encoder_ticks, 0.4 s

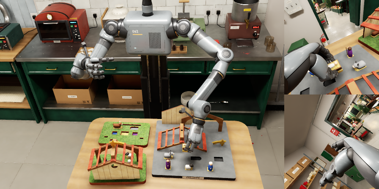R joints 27 31 0 99 -85 35 -137, 614 -105 603, 12 98 17, 98 -15 13, 96, tips 17 -13 122, 29 106 123, 6 107 125, -18 107 121. L joints 33 62 -59 91 45 -31 59, 635 271 121, 2 -29 -96, -100 -5 0, 25, tips 17 -22 124, 25 -64 124, 6 -64 125, -13 -42 57. Torso joints 869. Base. Camera 1660 284 1251, -78 -18 -60, -17 98 -7
2357,2398,2049,3178,1086,2447,484,96,17,-13,122,29,106,123,6,107,125,-18,107,121,2426,2755,1381,3088,2554,1699,2721,25,17,-22,124,25,-64,124,6,-64,125,-13,-42,57,869,0,0,2048

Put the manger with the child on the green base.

2356,2398,2049,3179,1086,2447,485,96,17,-13,122,29,106,124,6,107,125,-18,107,121,2420,2649,1400,3139,2403,1581,2832,11,18,-36,121,24,-58,122,6,-55,122,-13,-41,58,869,0,0,2048
